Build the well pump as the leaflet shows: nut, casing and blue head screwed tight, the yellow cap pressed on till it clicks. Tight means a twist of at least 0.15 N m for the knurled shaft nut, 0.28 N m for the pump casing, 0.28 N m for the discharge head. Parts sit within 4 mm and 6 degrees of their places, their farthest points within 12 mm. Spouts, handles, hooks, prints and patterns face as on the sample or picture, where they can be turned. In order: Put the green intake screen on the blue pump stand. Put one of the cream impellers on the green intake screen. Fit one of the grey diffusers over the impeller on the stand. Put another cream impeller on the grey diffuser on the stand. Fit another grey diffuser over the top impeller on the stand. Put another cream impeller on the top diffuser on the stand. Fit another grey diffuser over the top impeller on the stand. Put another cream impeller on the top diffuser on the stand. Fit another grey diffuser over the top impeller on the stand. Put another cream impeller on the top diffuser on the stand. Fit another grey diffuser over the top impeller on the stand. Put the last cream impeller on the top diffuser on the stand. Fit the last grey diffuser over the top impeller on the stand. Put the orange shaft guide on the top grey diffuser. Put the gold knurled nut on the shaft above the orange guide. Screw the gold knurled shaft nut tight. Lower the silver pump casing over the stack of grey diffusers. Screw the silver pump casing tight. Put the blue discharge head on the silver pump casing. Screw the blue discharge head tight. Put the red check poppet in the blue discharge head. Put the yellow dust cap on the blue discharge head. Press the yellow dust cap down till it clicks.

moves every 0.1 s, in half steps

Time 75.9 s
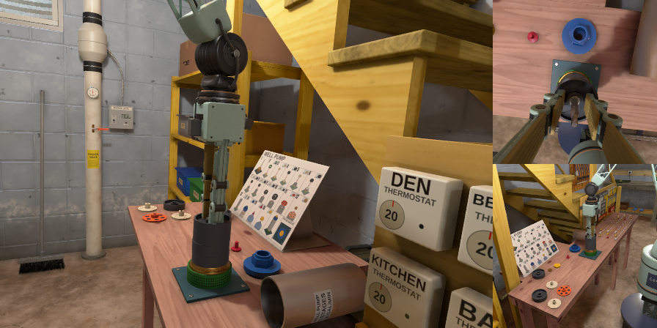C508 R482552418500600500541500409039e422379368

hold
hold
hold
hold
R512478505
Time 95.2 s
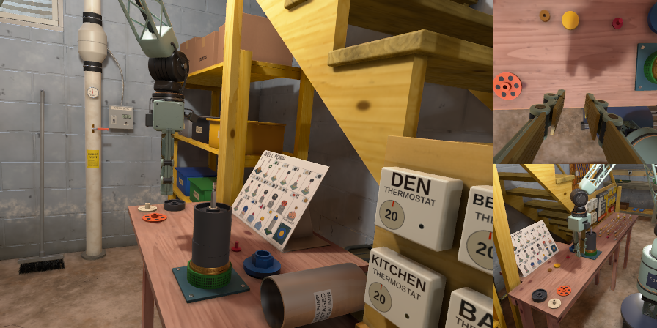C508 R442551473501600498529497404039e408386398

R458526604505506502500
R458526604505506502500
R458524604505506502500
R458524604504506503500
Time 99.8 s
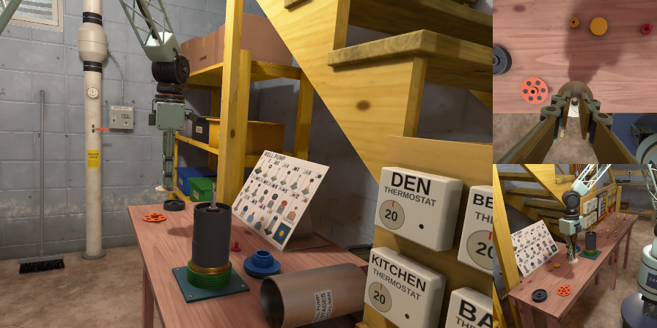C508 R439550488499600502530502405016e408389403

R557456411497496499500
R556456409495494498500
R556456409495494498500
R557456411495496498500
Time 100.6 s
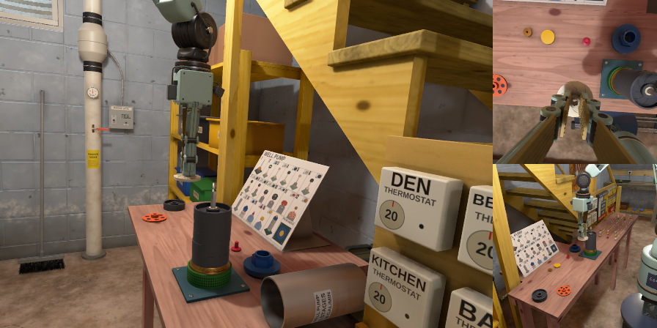C508 R462532451499600502536502407016e408377371

R557456411
R556458409494496497500
R558460410494496497500
R557474411495496498500
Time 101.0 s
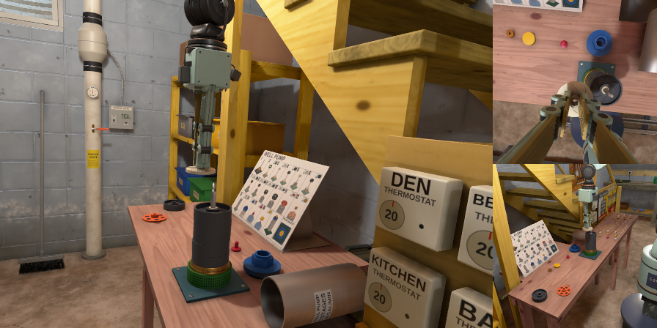C508 R474523432499600502540502408016e406374359

R554490414
R540510440
R522520465
R510518488
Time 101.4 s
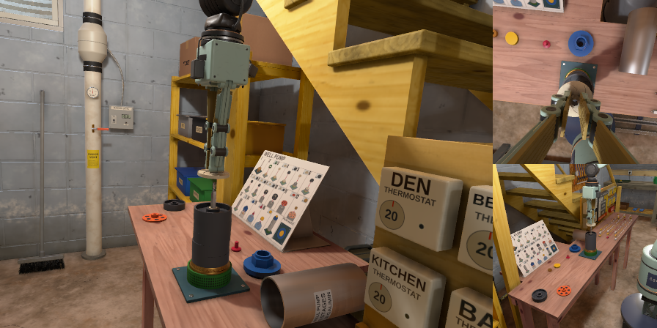C508 R482523419499600502540502409016e407374354

R503508496
hold
hold
R501512502
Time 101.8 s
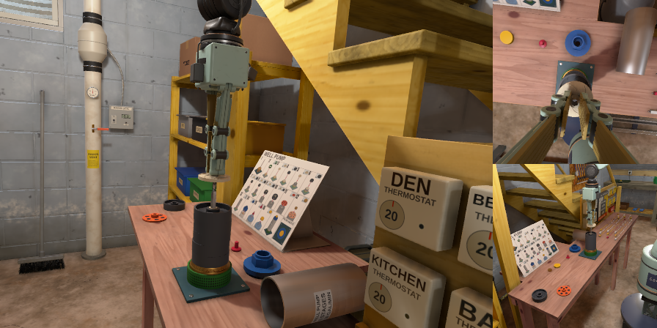C508 R482524418500600500540500409016e407374355

R501526502
R501542502
R500546500
R500550500
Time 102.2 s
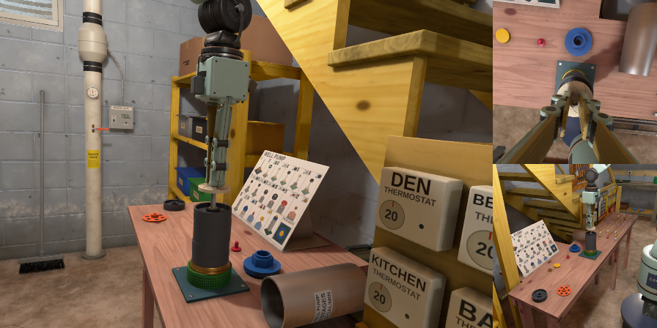C508 R482530419500600500540500409016e411375358

R500548500
R500538500
R499526498500500500523
R500514500
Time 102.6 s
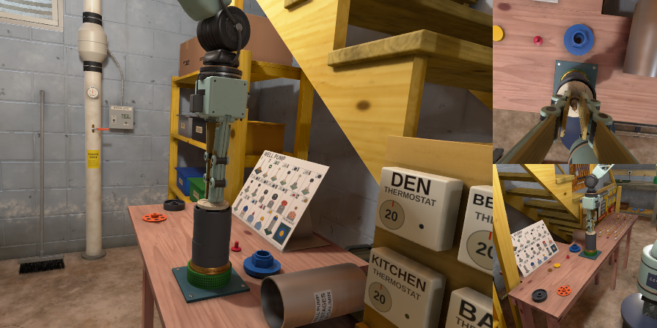C508 R482540418500600500540500409016e415377362

hold
hold
R500500500
hold
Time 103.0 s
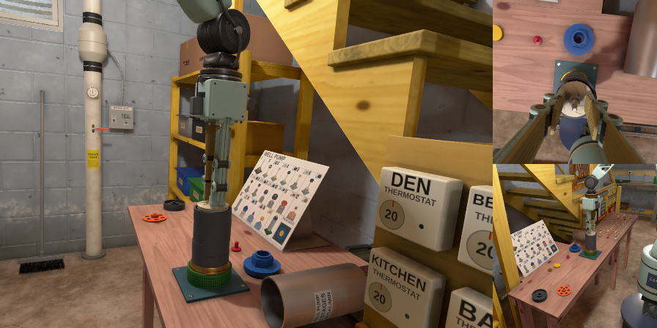C508 R482541419500600500540500409039e416377362

hold
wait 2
R511478503
R524460512
R547464536
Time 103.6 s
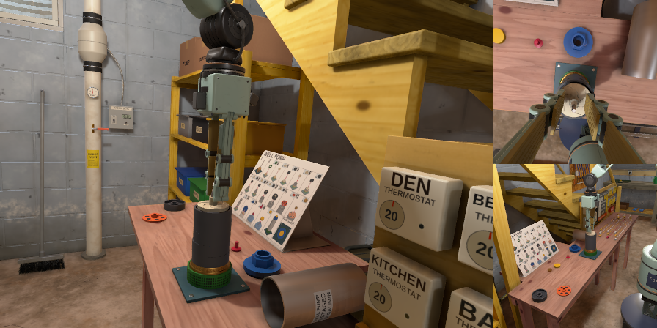C508 R485536419500600500540500409039e415376361

R559488564500500500500
R537508587
R496516599
R467522604
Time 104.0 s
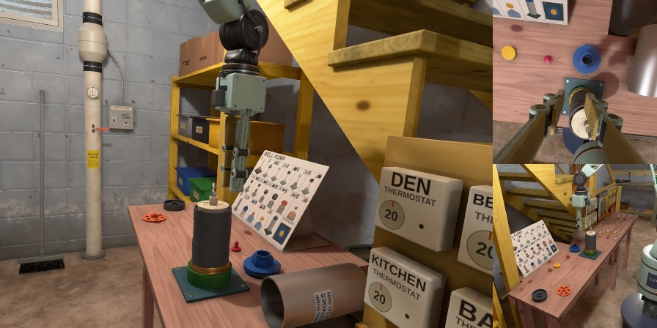C508 R491536435499600499540500409039e423381372

R455526603
R449526600
R449526600
R449526600
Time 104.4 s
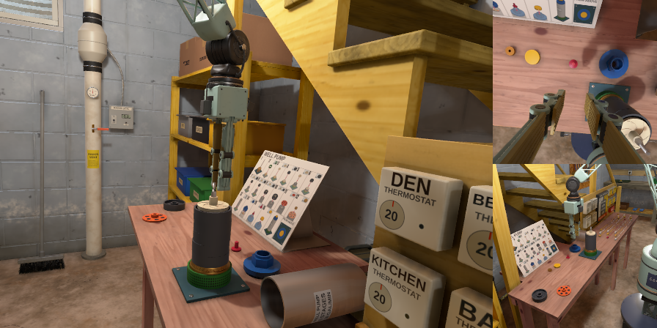C508 R482541456500600498540498409039e423384385

R447526601
R449526600
R449526600
R449528600
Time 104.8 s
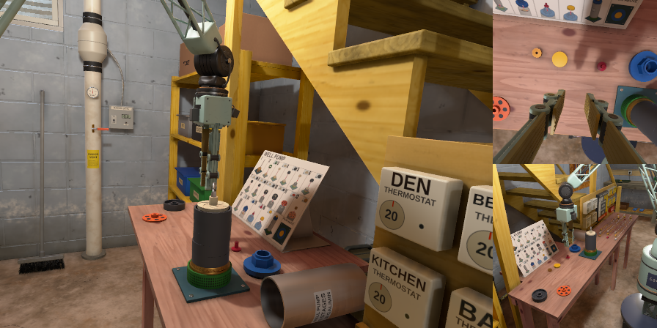C508 R471546477501600498540498409039e422390399

R449528600
R449528600
R449526600
R449526600
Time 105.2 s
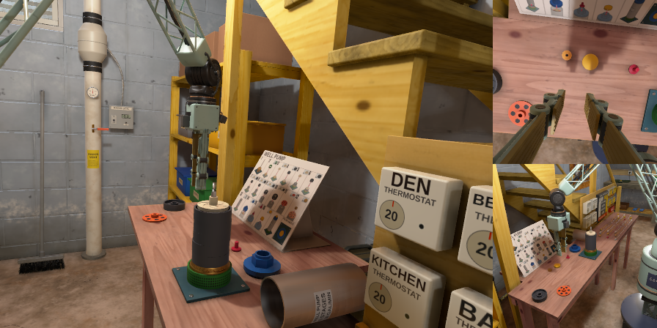C508 R461552497500600498540498409039e420397413

R448526598
R449528600
R449528600
R449528600
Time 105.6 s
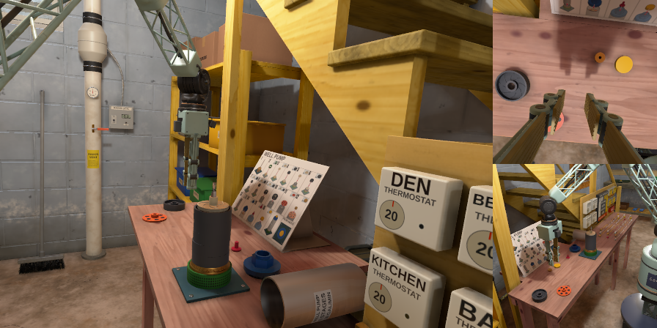C508 R450557518500600498540498409039e416405428

R449528600
R452530601
R454536600
R459540597
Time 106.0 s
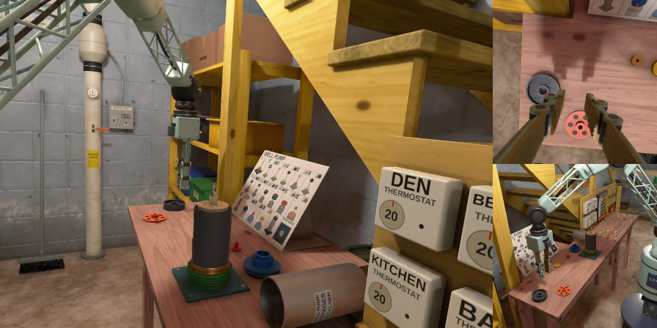C508 R440563538500600498540498409039e413417443

R464540590
R473532569
R482522543
R492512523
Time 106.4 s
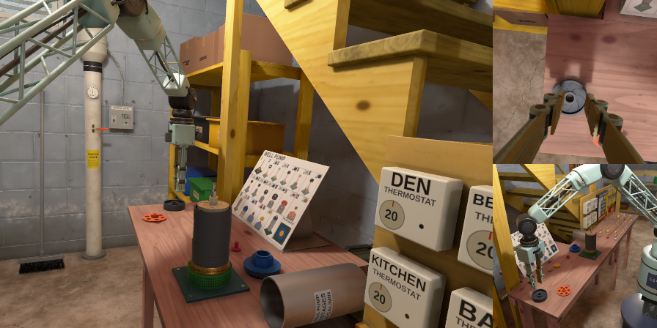C508 R434570553500600498540498409039e410427454

hold
hold
hold
R494516497
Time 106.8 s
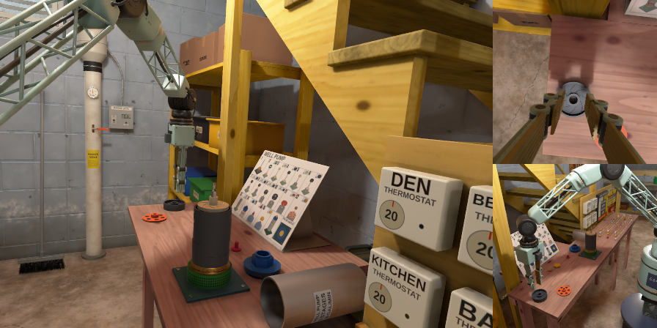C508 R434570554500600500540500409039e410427454

R486532494
R481546494
R484550495
R489548497
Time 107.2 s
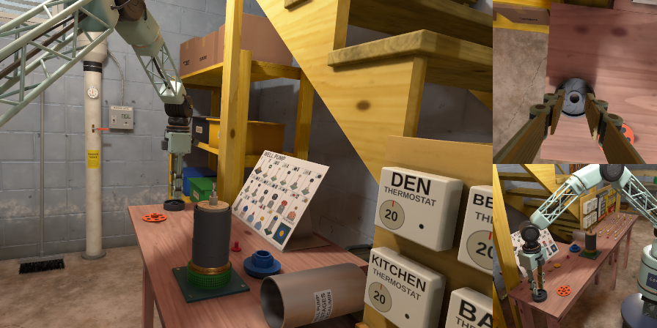C508 R431578553500600500541500409039e409430456

R496538500500500500481
R500518500
R500508500
hold
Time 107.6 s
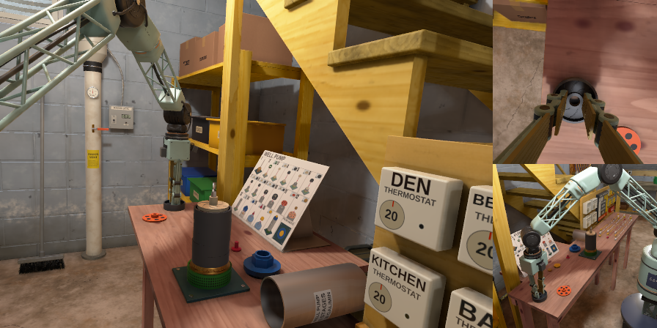C508 R430584552500600500541500409029e409432458

R500502500
hold
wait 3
R501476497
R505450488
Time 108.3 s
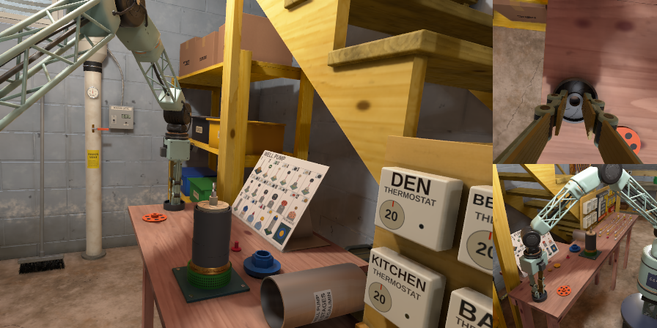C508 R430583552500600500541500409029e409431457

R515432460
R527436431
R534444411
R538448405
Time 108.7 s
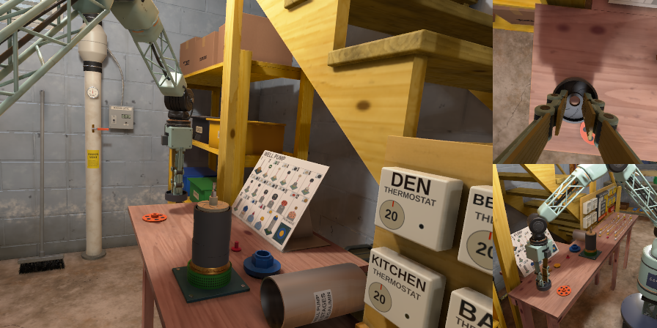C508 R435570540500600502541502409029e411418444

R538456402
R538454402
R538454402
R538454402
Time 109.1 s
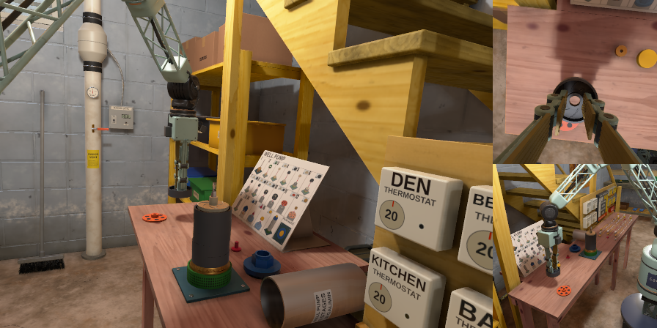C508 R442561522500600502540502409029e413405428

R538456402
R538456402
R538456402
R538454402
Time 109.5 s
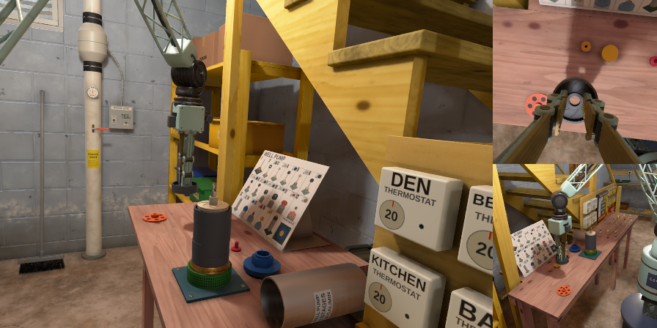C508 R451551499500600502541502409029e415394411

R539456404
R538456402
R538456402
R538454402
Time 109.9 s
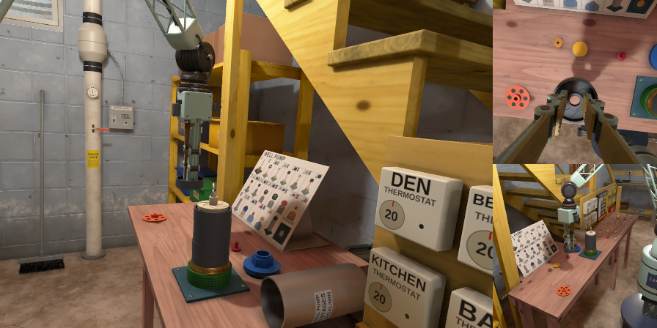C508 R459542479500600502541502409029e414386394

R539454404
R539456404
R538456402
R538456402
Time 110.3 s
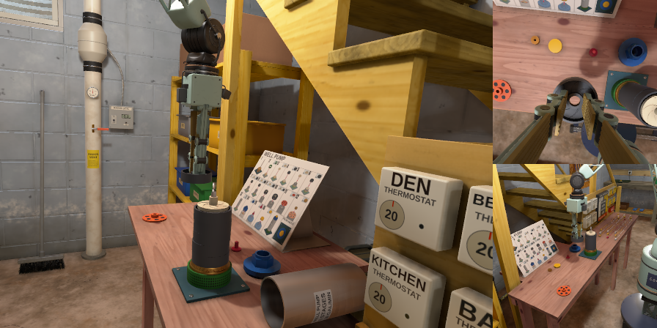C508 R467532459499600502541502409029e412380378

R538454402
R539454404
R539456404
R540462401
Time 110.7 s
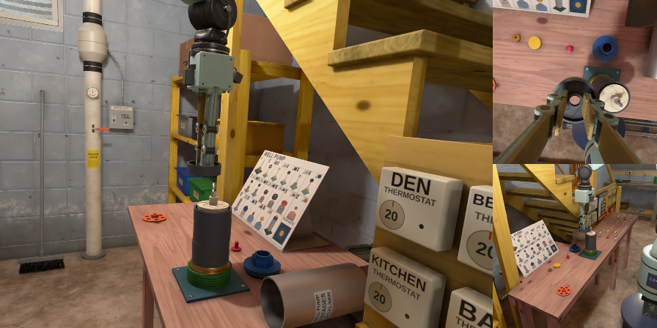C508 R474523438499600502541502409029e408375363

R540474401
R537490408
R528510433
R517522464
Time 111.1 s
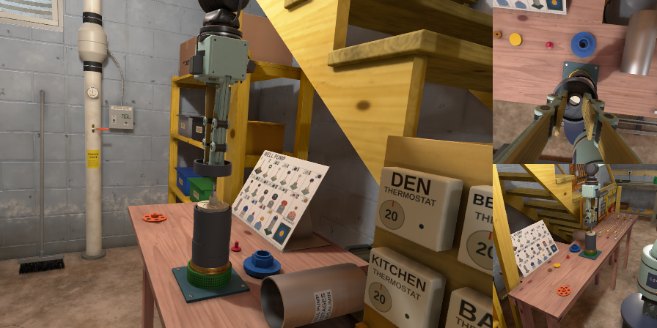C508 R481521420499600502540503409029e406374354

R507518487
hold
hold
hold
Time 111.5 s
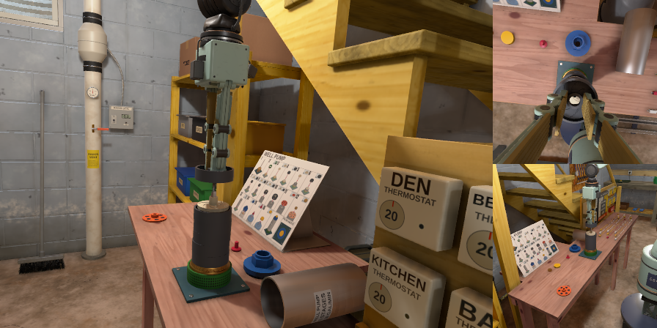C508 R482523418500600500541500409029e407374355

R500512500
R502528499
R503546501
R501554502
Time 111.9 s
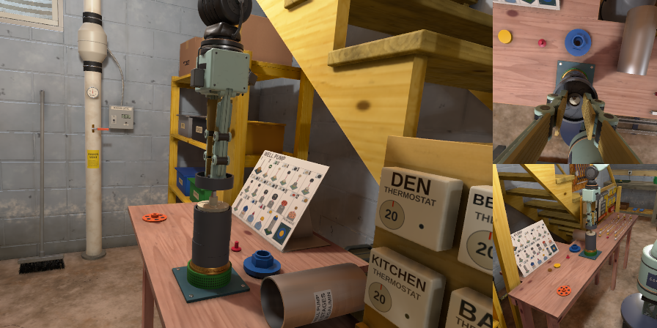C508 R482528418500600500541500409029e410375357

R501550502
R500540500
R499530498
R499524498502500499510
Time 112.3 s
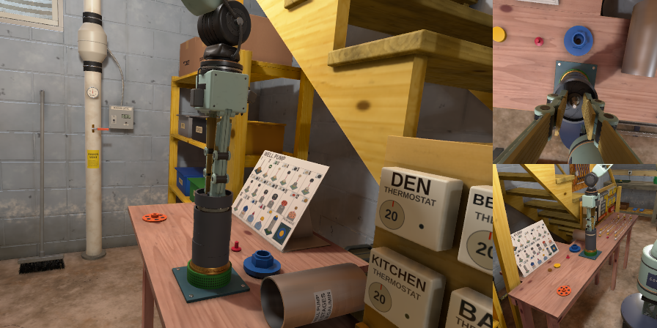C508 R482537419500600500541500409029e414376361

R500514500
R501506502
hold
hold
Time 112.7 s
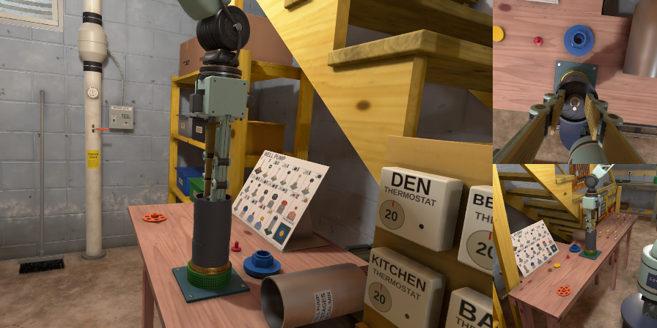C508 R482539419500600500541500409039e415376361

hold
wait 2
R491480496
R475462491
R442464488
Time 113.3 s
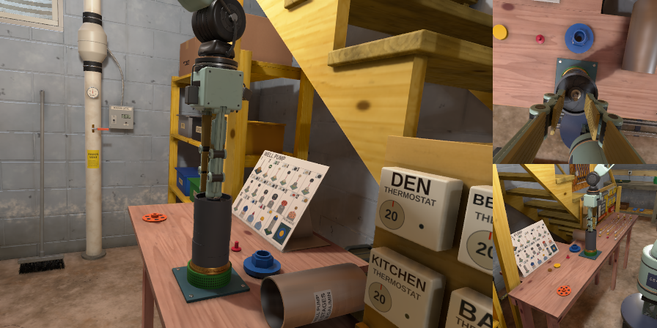C508 R479534417500600501540500409039e411375359

R416486495
R413508528
R430522565
R450534593
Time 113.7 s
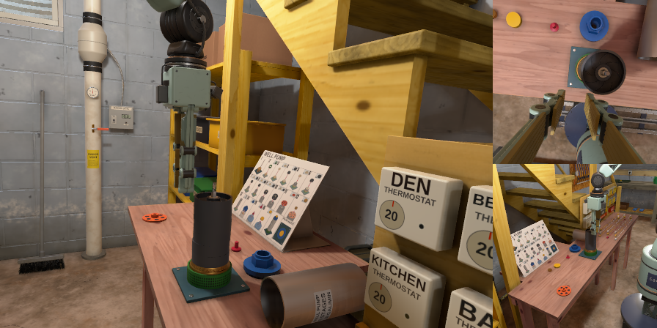C508 R463537425502600500540499409039e403374357

R457536598
R463536601
R463536601
R463536601
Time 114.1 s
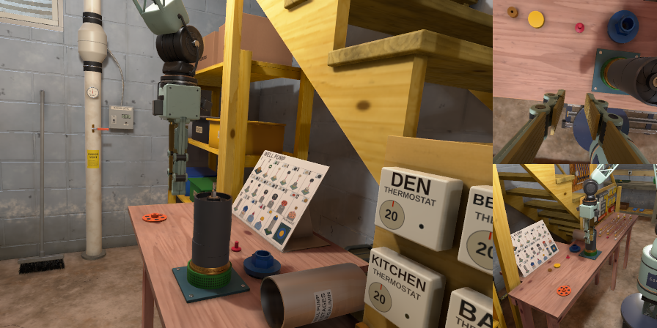C508 R455544446501600498540498409039e407377373

R462536602
R462536602
R463536601
R463538601
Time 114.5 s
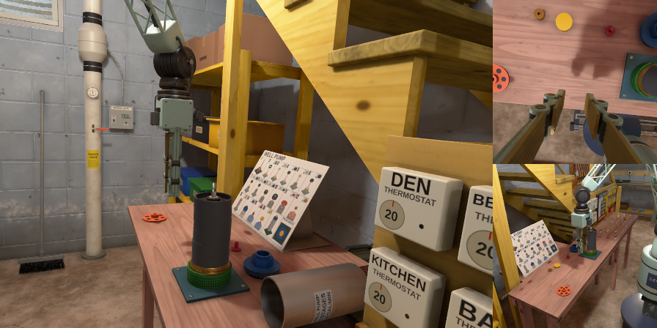C508 R447551467501600498540498409039e409383390

R462538602
R463536601
R463536601
R463538601
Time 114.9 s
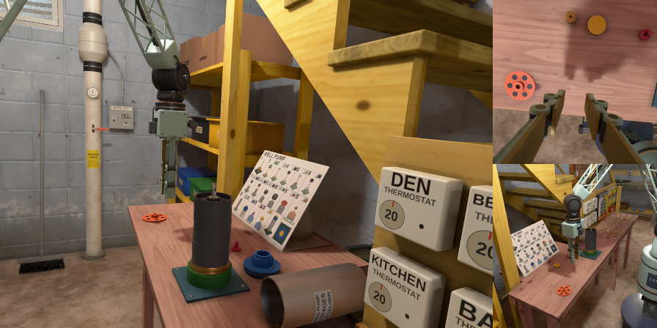C508 R440557485501600498540498409039e409391407

R461538600
R461538600
R459540597
R459544592
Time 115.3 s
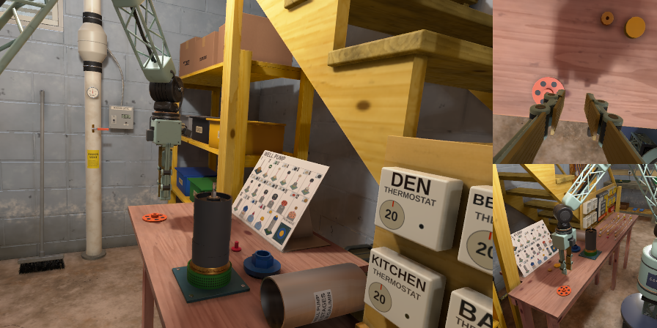C508 R431566507501600498540498409039e407400423

R459544585
R469534564
R479522541
R490510519
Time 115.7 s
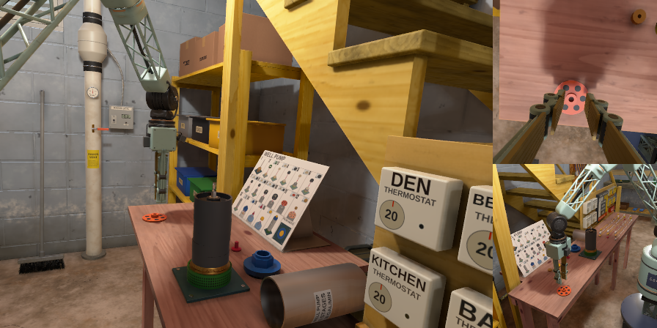C508 R425572519501600499541499409039e405408434

hold
hold
hold
R494516497
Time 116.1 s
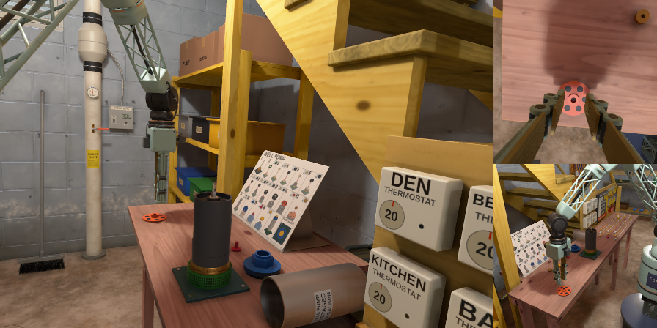C508 R425572519500600500541500409039e405408434

R486532494
R483548493
R486550494
R489546497
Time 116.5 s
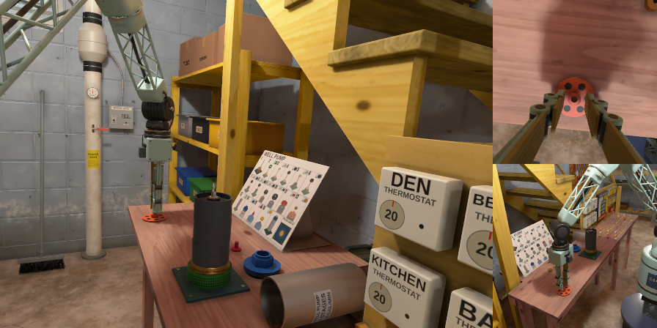C508 R421582518500600500540500409039e404411438

R495538498500500500478
R499522498
R500508500
R500502500
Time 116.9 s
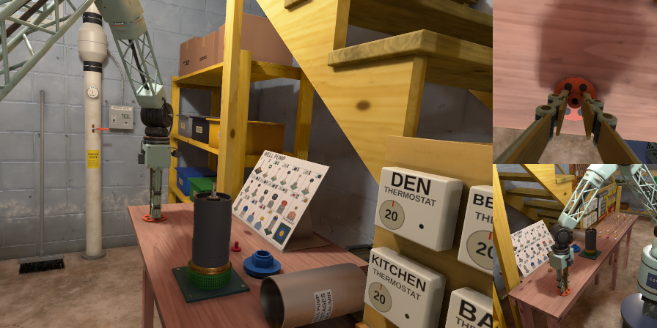C508 R421586518500600500540500409026e405413441

hold
hold
hold
hold
R501476497
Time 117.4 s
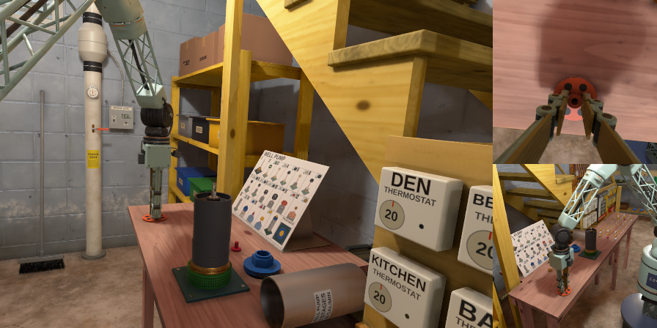C508 R421586518500600500540500409025e405413441

R506450490
R521430466
R537430442
R547436423
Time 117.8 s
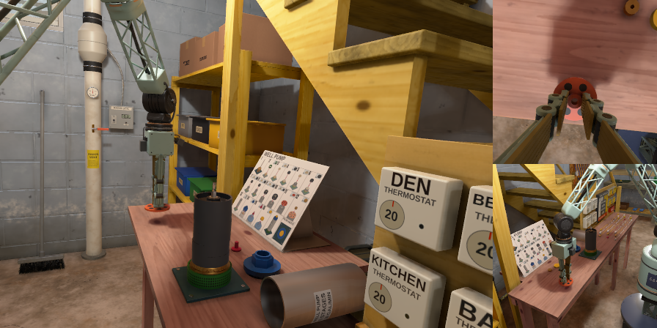C508 R426572509500600502541501409025e405405430

R552442415
R552448415
R552446415
R552448415
